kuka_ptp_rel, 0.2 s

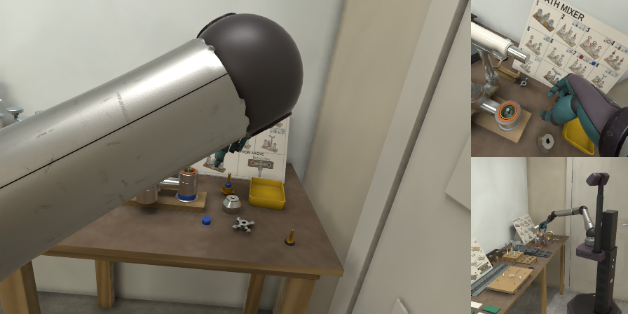R joints 45 62 59 65 -20 45 -23, 710 -61 121, -6 28 -96, 94 35 4, 19, tips 15 23 125, 15 71 126, 7 43 74, -10 40 66, -21 39 60. Torso joints 604. Base. Camera 35 -284 407, 90 23 -36, 29 -95 12

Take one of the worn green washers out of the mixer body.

PTP_REL {A1 1.62, A2 -7.45, A3 -1.16, A4 10.23, A5 0.97, A6 -6.68, A7 6.72}
